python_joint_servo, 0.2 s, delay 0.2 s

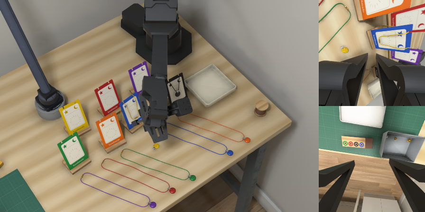R joints 1 -4 99 -1 86 -3, 396 -470 200, -2 -2 -100, -6 100 -2, 66. L joints 46 33 68 11 106 112, 319 145 110, -45 21 -87, -79 36 50, 15. Camera 1006 -452 1454, -42 40 -81, 70 71 -2
right.servo_j([0.009, -0.062, 1.724, -0.016, 1.500, -0.054])
right.gripper.move(0.066)
left.servo_j([0.808, 0.576, 1.195, 0.193, 1.852, 1.955])
left.gripper.move(0.015)

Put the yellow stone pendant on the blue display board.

left.servo_j([0.812, 0.576, 1.196, 0.171, 1.827, 2.025])
